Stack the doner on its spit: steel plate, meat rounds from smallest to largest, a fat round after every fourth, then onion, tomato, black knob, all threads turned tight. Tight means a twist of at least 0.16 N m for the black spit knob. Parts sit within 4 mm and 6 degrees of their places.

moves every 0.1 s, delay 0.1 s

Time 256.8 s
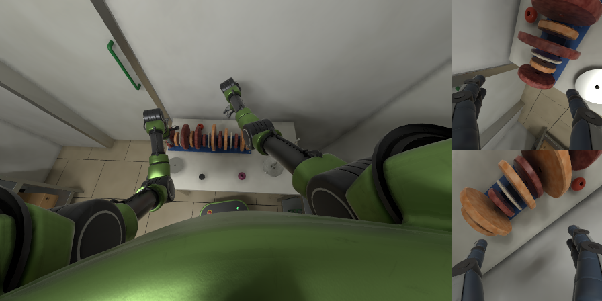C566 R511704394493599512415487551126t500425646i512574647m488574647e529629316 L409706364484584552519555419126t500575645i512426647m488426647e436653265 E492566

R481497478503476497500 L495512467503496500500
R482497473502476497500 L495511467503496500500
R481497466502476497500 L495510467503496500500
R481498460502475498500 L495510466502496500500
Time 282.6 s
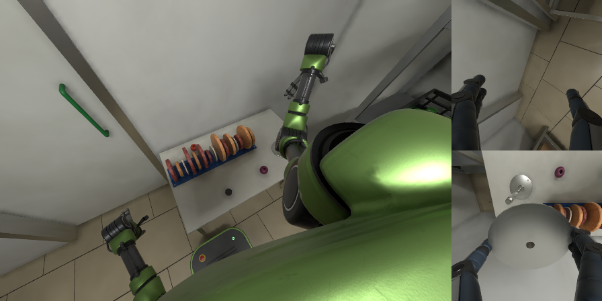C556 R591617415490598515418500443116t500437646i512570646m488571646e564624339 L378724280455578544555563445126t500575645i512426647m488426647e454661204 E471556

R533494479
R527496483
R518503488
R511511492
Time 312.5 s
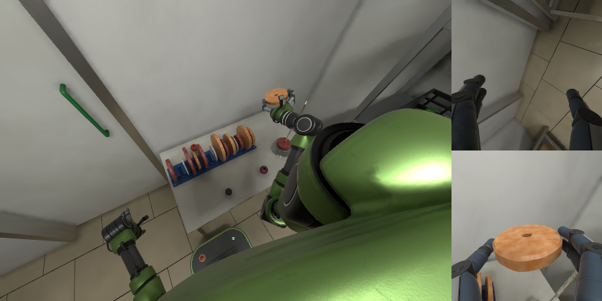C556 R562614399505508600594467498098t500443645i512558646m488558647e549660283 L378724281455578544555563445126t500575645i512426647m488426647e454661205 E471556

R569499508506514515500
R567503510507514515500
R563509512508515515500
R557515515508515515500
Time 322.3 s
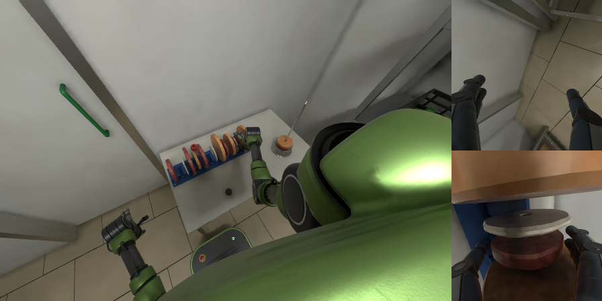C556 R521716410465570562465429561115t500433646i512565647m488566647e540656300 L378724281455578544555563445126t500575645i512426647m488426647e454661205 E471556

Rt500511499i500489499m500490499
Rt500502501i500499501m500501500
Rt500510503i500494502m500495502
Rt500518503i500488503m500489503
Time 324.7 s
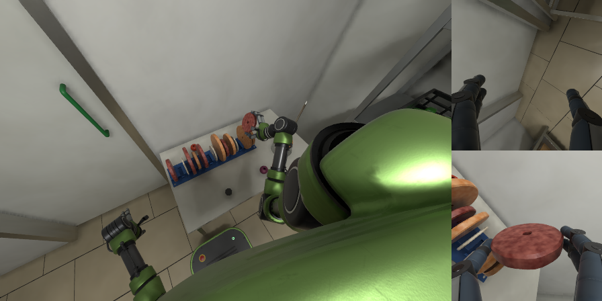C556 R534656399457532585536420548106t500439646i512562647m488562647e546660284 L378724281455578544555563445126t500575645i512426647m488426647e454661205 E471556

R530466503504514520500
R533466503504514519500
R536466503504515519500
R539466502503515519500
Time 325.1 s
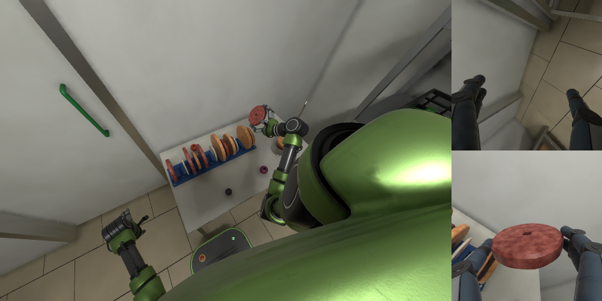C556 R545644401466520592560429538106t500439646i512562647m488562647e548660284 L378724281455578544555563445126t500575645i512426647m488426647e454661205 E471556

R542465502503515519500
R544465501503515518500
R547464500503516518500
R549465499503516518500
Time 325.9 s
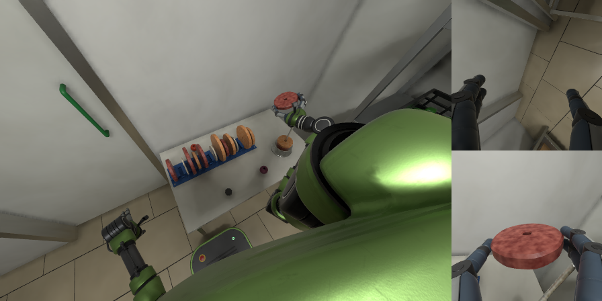C556 R577622402495506600592461507106t500439646i512562647m488562647e556658288 L377724281455578544555563445126t500575645i512426647m488426647e454661205 E471556

R547482502505514519500
R543489504505513519500
R537498505506512520500
R532505506506511519500
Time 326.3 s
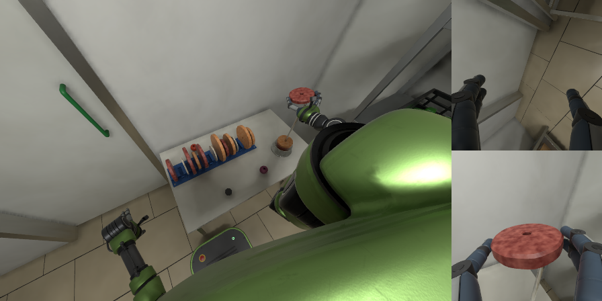C556 R592618404509502600598483492106t500439646i512562647m488562647e559658289 L377724281455578544555563445126t500575645i512426647m488426647e453661205 E471556

R525508505505509516500
R518508503503507512500
R510505501502504507500
hold
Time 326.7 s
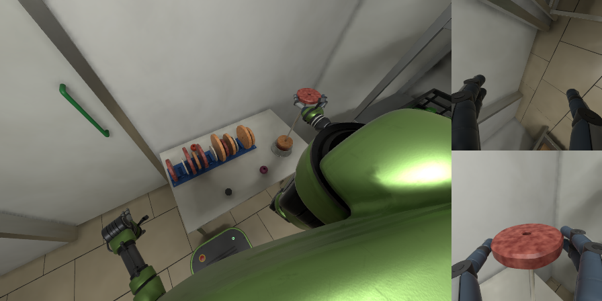C556 R600621406517500598598499483106t500439646i512562647m488562647e558658288 L377724281455578544555563445126t500575645i512426647m488426647e453661205 E471556

R500500499501501501500
hold
R499498498
hold
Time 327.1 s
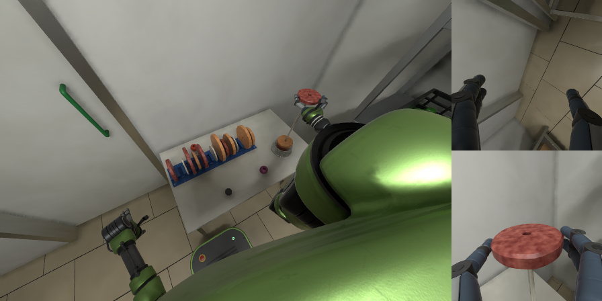C556 R600621406518500598598500482106t500439646i512562647m488562647e558658287 L377724281455578544555563445126t500575645i512426647m488426647e454661205 E471556

R500502497
R499509495502500499500
R499516495
R499521496
R499528497501500500500
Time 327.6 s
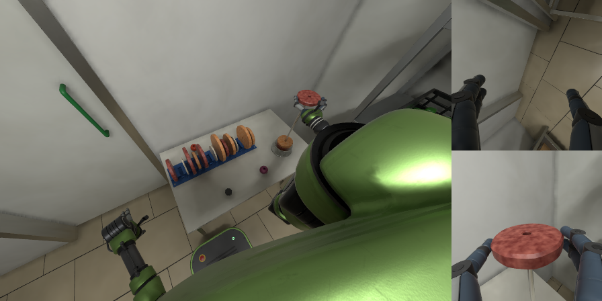C556 R600625405518498598598500482106t500439646i512562647m488562647e556659285 L377724281455578544555563445126t500575645i512426647m488426647e453661205 E471556

R499537498
R499549498
R499560498
R499568498
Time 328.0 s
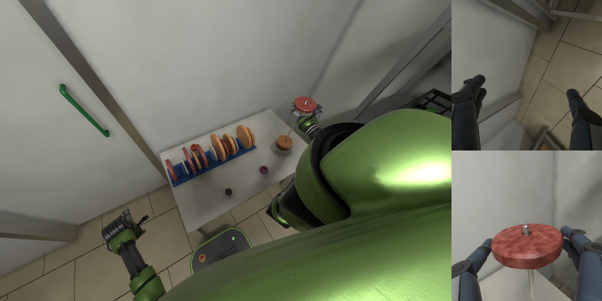C556 R600638405518498598598500482106t500439646i512562647m488562647e553660282 L377724281455578544555563445126t500575645i512426647m488426647e454661205 E471556

R499572498
R499573498
R500573499
R500573499
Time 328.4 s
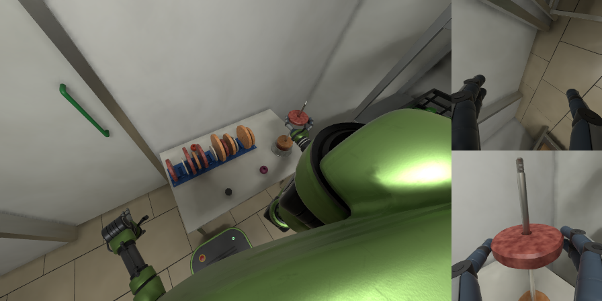C556 R600662405518498598598500482106t500439646i512562647m488562647e552660280 L377724281455578544555563445126t500575645i512426647m488426647e454661205 E471556

R500573499
R499571498
R499568498
R499559498
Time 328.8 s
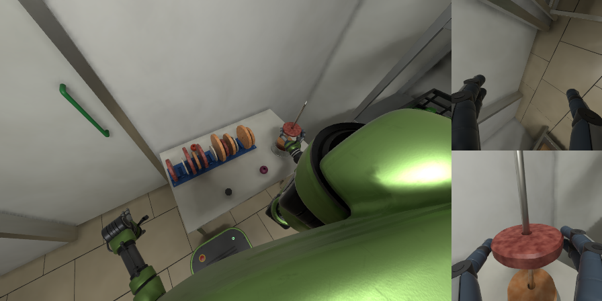C556 R600687405518497598598500482106t500439646i512562647m488562647e556659285 L377724281455578544555563445126t500575645i512426647m488426647e454661205 E471556

R499547498
R500535499
R500527499
R500519499
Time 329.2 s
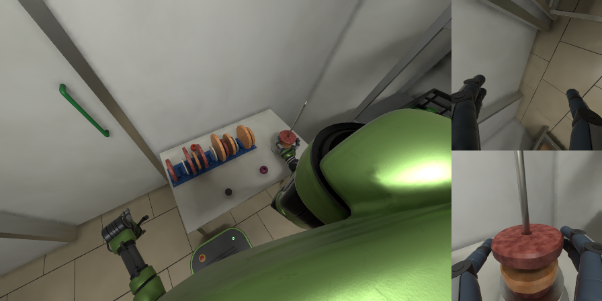C556 R600703405518498598598500482106t500439646i512562647m488562647e562656292 L377724281455578544555563445126t500575645i512426647m488426647e453661205 E471556

hold
hold
hold
hold
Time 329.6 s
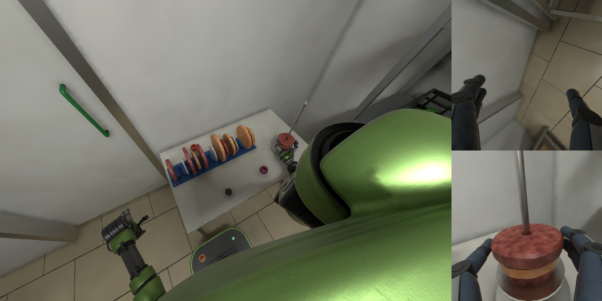C556 R600707405518498598598500482106t500439646i512562647m488562647e563655294 L377724281455578544555563445126t500575645i512426647m488426647e453661205 E471556

R497499489t500514502i500488502m500488502
R495499478t500505501i500496501m500496501
R489499462500498497500t500499500i500501500m500501500
R482500450500497493500t500496500i500504500m500503500
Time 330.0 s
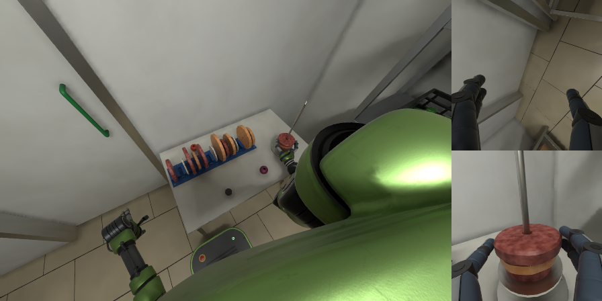C556 R598707400518498598598499482102t500441646i512560648m488561648e560657288 L377724281455578544555563445126t500575645i512426647m488426647e453661205 E471556

R472497450500493488500t500492499i500507499m500506499
R463496458499490484500t500486499i500513499m500513498
R455494469497487481500t500488499m500510499
R451494476496486481500m500507499
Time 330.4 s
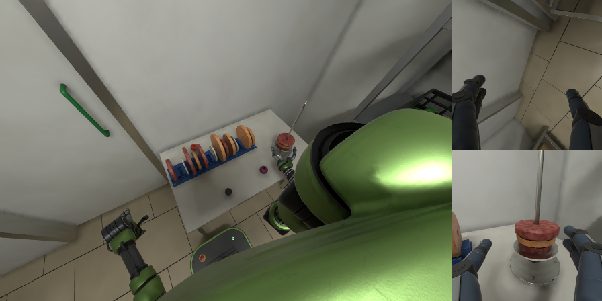C556 R586705385506498600598480494126t500426645i512574646m488574646e549661275 L377724281455578544555563445126t500575645i512426647m488426647e454661205 E471556

R449493482495485481500t500497500m500502500
R447492486494484482500
R446491489493483482500
R445490491493483483500
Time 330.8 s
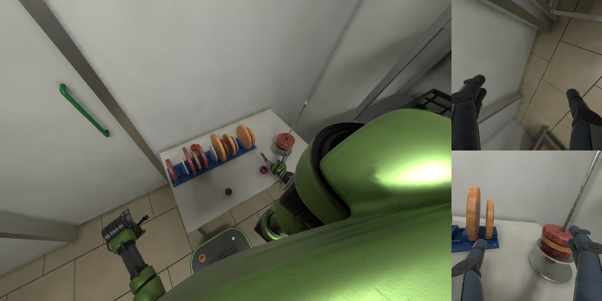C556 R570704381490504599592463510126t500424645i512575646m488575646e540662266 L377724281455578544555563445126t500575645i512426647m488426647e454661205 E471556

R444489493493483483500
R443489494493483483500
R443488494492484483500
R442487493492484483500
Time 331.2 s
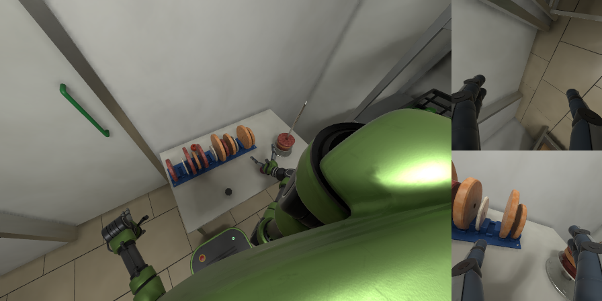C556 R551701378474516595579447531126t500424645i512575646m488575646e537661259 L378724281455578544555563445126t500575645i512426647m488426647e454661205 E471556

R441485493493484483500
R440485492493484483500
R439484492494484482500
R438484490494484482500
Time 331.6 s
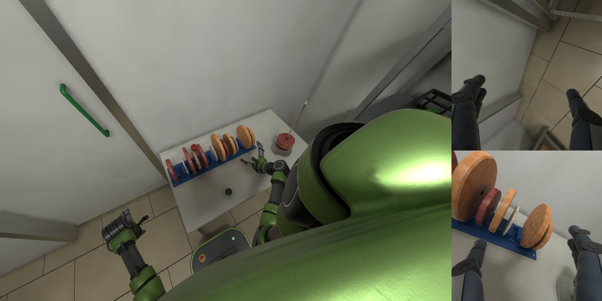C556 R531696376462530588560436548126t500424645i512575646m488575646e537661253 L378724281455578544555563445126t500575645i512426647m488426647e454661205 E471556

R436484489495484481500
R435484487496484481500
R433485485497484481500
R433486483498484481500
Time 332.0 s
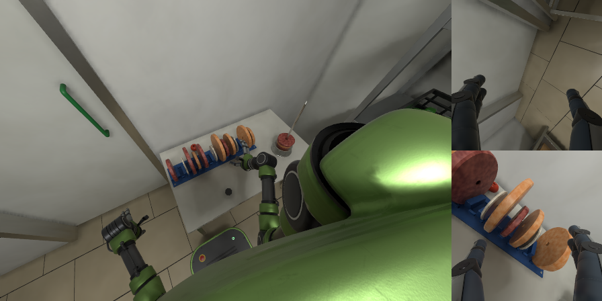C556 R509692372456544578535428560126t500424645i512575646m488575646e542661252 L378724281455578544555563445126t500575645i512426647m488426647e454661205 E471556

R432489481499485481500
R433493480499485480500
R434498479499486480500
R436502479500486479500
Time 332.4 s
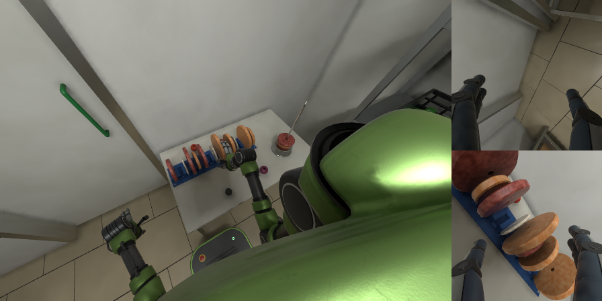C556 R487689365455555570508424564126t500424645i512575646m488575646e546661259 L378724281455578544555563445126t500575645i512426647m488426647e454661205 E471556

R439509479500487479500
R442515482500488479500
R445524488500488479500
R449532497500489480500
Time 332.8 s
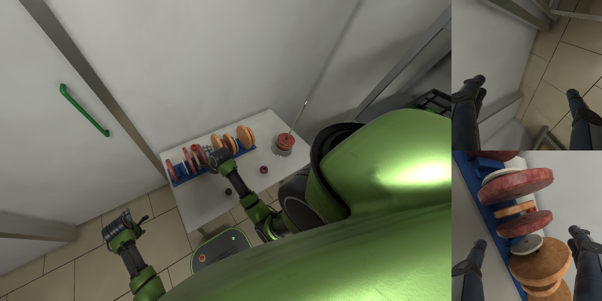C556 R467694359460565565480425563126t500424645i512575646m488575646e541662269 L378724281455578544555563445126t500575645i512426647m488426647e454661205 E471556

R458539510499492485500
R467542522499495491500
R478537526
R485531524
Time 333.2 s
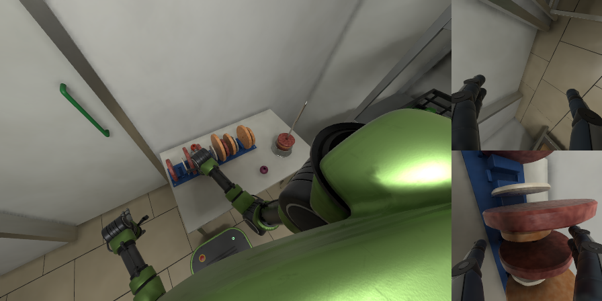C556 R455708364465571562465429561126t500424645i512575646m488575646e530660280 L378724281455578544555563445126t500575645i512426647m488426647e454661205 E471556

R489523520
R492518516
R495511510
R498505505
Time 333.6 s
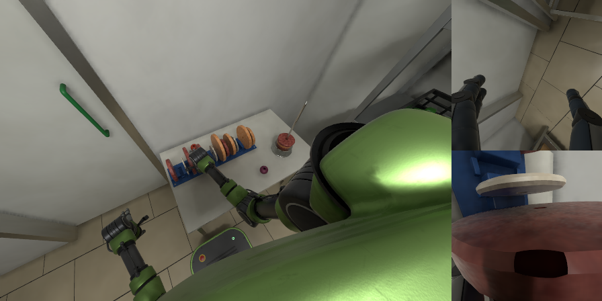C556 R451715370465571561465429562126t500424645i512575646m488575646e525659285 L378724281455578544555563445126t500575645i512426647m488426647e454661205 E471556

hold
hold
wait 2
R501501501t500505500i500495500m500496500
R501502502t500513500i500487500m500488500
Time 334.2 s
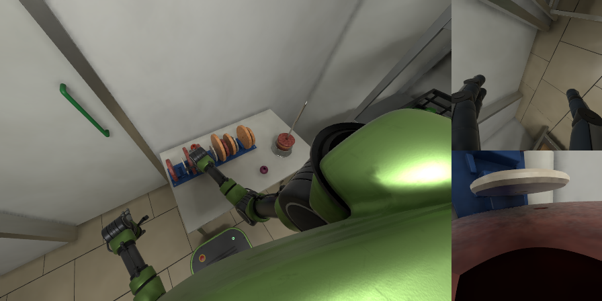C556 R451715370465571561465429562126t500424645i512574646m488575646e525658285 L378724281455578544555563445126t500575645i512426647m488426647e454661205 E471556

Rm500487500
Rt500511500i500489500m500488500
Rt500503502i500498502m500498502
Rt500511504i500493503m500493503
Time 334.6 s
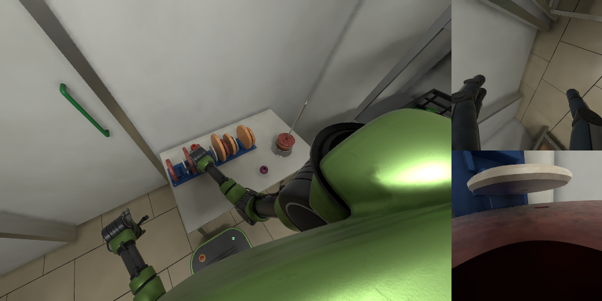C556 R451716371465571561465429561118t500432644i512566646m488567645e525658285 L378724281455578544555563445126t500575645i512426647m488426647e454661205 E471556

Rt500519505i500487504m500486504
R501500500t500519504i500484504m500484504
Rt500519503i500482503m500485503
hold
hold
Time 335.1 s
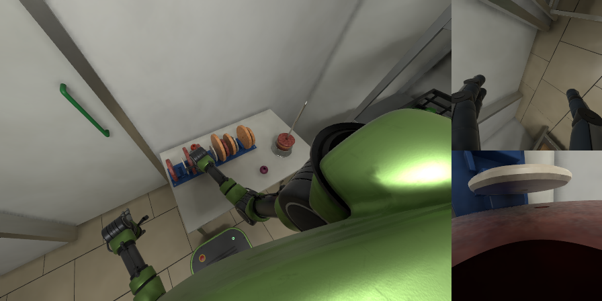C556 R451716371465571561465429561115t500434646i512566647m488566647e525658286 L378724281455578544555563445126t500575645i512426647m488426647e454661205 E471556

R501498500
R502490498
R503478496
R504461493i500488502m500483503
R506447489t500519503i500499500m500480503
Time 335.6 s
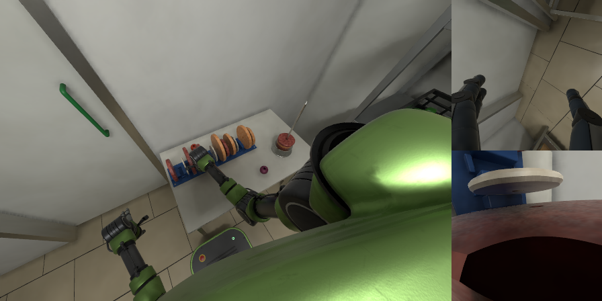C556 R452710370465571561465429562109t500435646i512555649m488567647e526659284 L378724281455578544555563445126t500575645i512426647m488426647e454661205 E471556

R509437485502500502500
R511433483503499503500
R514432481505499506500
R517432481506499509500
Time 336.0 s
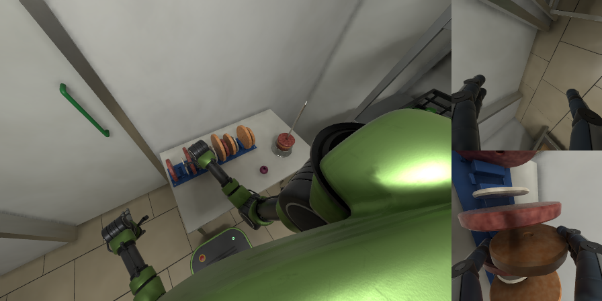C556 R455690365462568563467427560109t500436647i512556649m488568646e529660281 L378724281455578544555563445126t500575645i512426647m488426647e454661205 E471556

R521433484508499513500m500478503
R525435489509500517500
R528441497510502520500
R531447505510504521500
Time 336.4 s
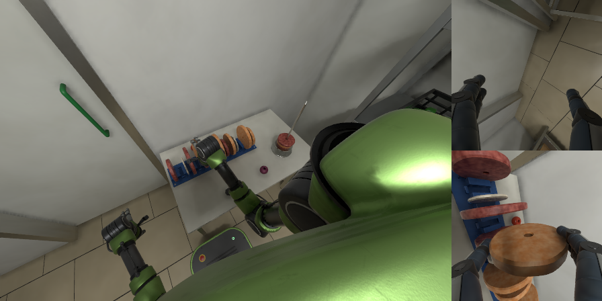C556 R462668361452555568480417553109t500436647i512556649m488568646e536661274 L378724281455578544555563445126t500575645i512426647m488426647e454661205 E471556

R534454513508506522500
R537458518507508522500
R541462523505511522500
R545465525504512521500
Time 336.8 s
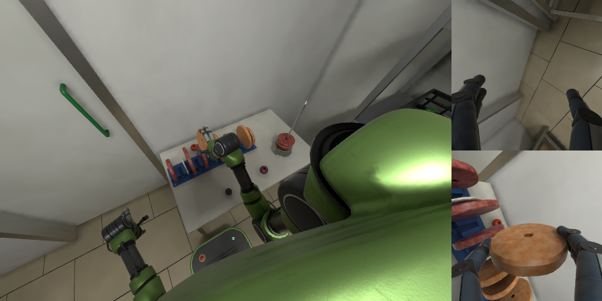C556 R474653367446537576506412547109t500436647i512556649m488568646e541662269 L378724281455578544555563445126t500575645i512426647m488426647e454661205 E471556

R550467527502514521500
R554469528501514521500
R557471527500514520500
R559473526500514519500
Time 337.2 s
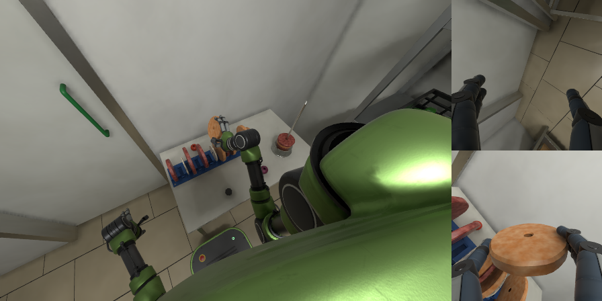C556 R493642378452523585537417543109t500436647i512556649m488568646e542662267 L378724281455578544555563445126t500575645i512426647m488426647e454661205 E471556

R561474524499514519500m500477504
R563475522499513518500
R564476519499512517500
R565476516499512517500
